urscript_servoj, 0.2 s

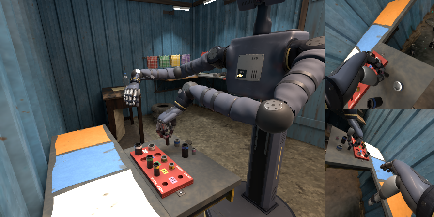R joints 24 70 -19 84 121 -64 -65, 527 -407 952, 20 28 -94, 53 77 34, 96, tips 15 -12 123, 21 106 124, 4 106 125, -13 107 122, -28 104 102. L joints 62 8 -80 97 30 -81 62, 501 -105 871, 1 0 -100, -93 38 -1, 6, tips 15 -35 124, 25 -54 125, 6 -58 125, -9 -41 58, -21 -40 52. Torso joints 681. Base. Camera 850 501 1207, -46 -84 -29, -87 50 -5
servoj([0.4248, 1.2289, -0.3323, 1.4631, 2.1169, -1.1127, -1.1409]) # right
rq_move(0) # right
set_thumb([0.015, -0.012, 0.123]) # right
set_index([0.021, 0.106, 0.124]) # right
set_middle([0.004, 0.106, 0.125]) # right
set_ring([-0.013, 0.107, 0.122]) # right
set_little([-0.028, 0.104, 0.102]) # right
servoj([1.0762, 0.1441, -1.3931, 1.7000, 0.5158, -1.4112, 1.0902]) # left
rq_move(240) # left
set_thumb([0.015, -0.035, 0.124]) # left
set_index([0.025, -0.054, 0.125]) # left
set_middle([0.006, -0.058, 0.125]) # left
set_ring([-0.009, -0.041, 0.058]) # left
set_little([-0.021, -0.040, 0.052]) # left
set_torso([0.681])
set_base([0.000, 0.000, 0.0000])

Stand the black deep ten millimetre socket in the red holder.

servoj([0.4255, 1.2295, -0.3321, 1.4638, 2.1170, -1.1130, -1.1398]) # right
servoj([1.1267, 0.1436, -1.3717, 1.7297, 0.5691, -1.4565, 1.0924]) # left
rq_move(255) # left
set_thumb([0.017, -0.052, 0.118]) # left
set_index([0.022, -0.045, 0.122]) # left
set_middle([0.005, -0.048, 0.121]) # left
set_ring([-0.010, -0.042, 0.056]) # left
set_little([-0.021, -0.041, 0.051]) # left
set_base([0.000, 0.000, 0.0005])
